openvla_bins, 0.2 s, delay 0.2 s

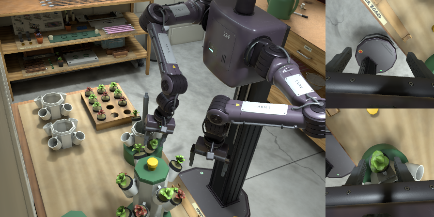R -37 134 1397, -26 77 58, -96 -14 -24, 55. L 164 217 1285, -8 78 62, -94 -27 22, 110. Base. Camera 1138, 8 -78 -62

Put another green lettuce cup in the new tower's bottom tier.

123 120 107 125 128 126 127 128 128 128 128 128 128 254 128 128 128
